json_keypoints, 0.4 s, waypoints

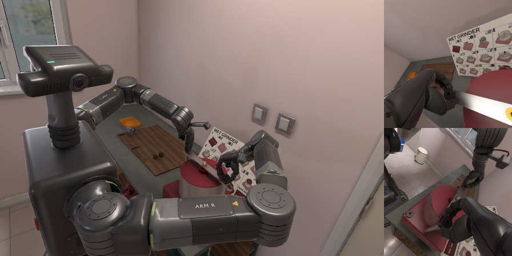R 492 -118 288, 0 1 -100, -18 98 1, 23, tips 17 27 124, 24 65 125, 6 66 125, -10 43 56, -22 42 50. L 492 136 289, 1 -1 -100, -74 -67 0, 24, tips 16 -28 124, 24 -65 125, 7 -67 125, -10 -43 55, -22 -42 51. Base. Camera -61 -550 812, 58 70 -43, 79 -60 8
{"right": {"points": [492.8, -118.4, 407.9, 496.3, -138.9, 287.8, 488.6, -96.7, 288.0], "thumb": [16.5, 27.3, 123.9], "index": [24.0, 64.8, 125.5], "middle": [5.7, 65.8, 124.5], "ring": [-10.0, 43.4, 55.7], "little": [-22.0, 41.8, 50.4]}, "left": {"points": [491.0, 136.5, 408.9, 475.5, 121.3, 288.9, 508.1, 150.5, 289.0], "thumb": [16.5, -27.5, 124.2], "index": [24.4, -65.4, 125.1], "middle": [6.7, -67.0, 125.1], "ring": [-10.0, -43.5, 55.4], "little": [-22.1, -41.9, 50.6]}, "base": [0.0, 0.0, 0.000]}

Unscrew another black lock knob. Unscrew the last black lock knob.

{"right": {"points": [493.0, -116.5, 407.6, 504.4, -124.0, 287.5, 480.7, -108.4, 287.6], "thumb": [16.0, 40.4, 120.4], "index": [22.5, 57.9, 123.5], "middle": [5.7, 60.6, 123.0], "ring": [-10.4, 43.0, 55.8], "little": [-21.4, 41.4, 50.7]}, "left": {"points": [491.3, 136.8, 408.7, 491.0, 122.5, 288.7, 492.2, 151.1, 288.7], "thumb": [16.5, -39.0, 120.7], "index": [23.2, -59.3, 123.1], "middle": [6.1, -61.5, 123.1], "ring": [-10.3, -42.9, 55.7], "little": [-21.5, -42.1, 51.2]}, "base": [0.0, -0.1, 0.000]}
